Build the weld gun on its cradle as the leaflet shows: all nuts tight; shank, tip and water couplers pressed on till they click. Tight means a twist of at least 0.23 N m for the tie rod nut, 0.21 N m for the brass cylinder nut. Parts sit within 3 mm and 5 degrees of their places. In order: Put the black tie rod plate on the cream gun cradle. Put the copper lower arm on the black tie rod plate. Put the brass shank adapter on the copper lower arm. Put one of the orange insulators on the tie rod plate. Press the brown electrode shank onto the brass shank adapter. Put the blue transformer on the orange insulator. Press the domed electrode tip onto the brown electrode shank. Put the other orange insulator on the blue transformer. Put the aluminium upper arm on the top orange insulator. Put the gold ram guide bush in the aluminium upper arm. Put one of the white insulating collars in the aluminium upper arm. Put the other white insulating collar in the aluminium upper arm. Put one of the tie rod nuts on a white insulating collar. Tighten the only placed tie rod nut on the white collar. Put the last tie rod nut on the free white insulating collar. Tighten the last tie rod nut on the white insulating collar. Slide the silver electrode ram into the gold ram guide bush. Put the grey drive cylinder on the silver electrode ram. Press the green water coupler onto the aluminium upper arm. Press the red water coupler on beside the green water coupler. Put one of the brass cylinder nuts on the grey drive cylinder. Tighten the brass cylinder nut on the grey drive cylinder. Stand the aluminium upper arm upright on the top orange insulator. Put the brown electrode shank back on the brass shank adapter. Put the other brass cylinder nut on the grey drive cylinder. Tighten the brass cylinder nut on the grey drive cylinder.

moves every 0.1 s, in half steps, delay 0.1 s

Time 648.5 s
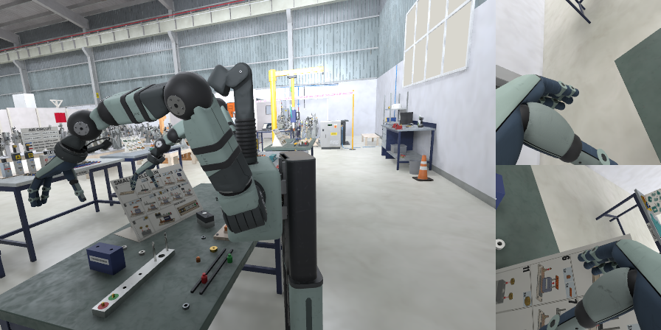C511 R381571528500600500403500477081t512490603i518589604m503590605r490590602e469490532 L384545401501600500600499504081t513510603i518411604m503411605r489410602e475489377

R487528435500472500500t500504501i500495501m500495500r500494500
R481536414500466500500t500504501m500495500
R482538405500464500500t500505501i500495500m500495500r500496500
R482540405499462502500i500497500
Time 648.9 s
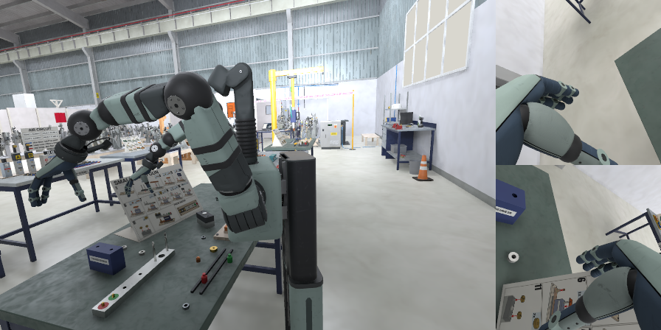C511 R378576516501600500408501461080t512492604i518584605m503585605r490584602e462492530 L383545401501600500600499504081t513510603i518411604m503411605r489410602e475489377

R483540406499460502500
R482538408500462500500
R482538408500462500500
R482540405497462501500t500499500i500499500
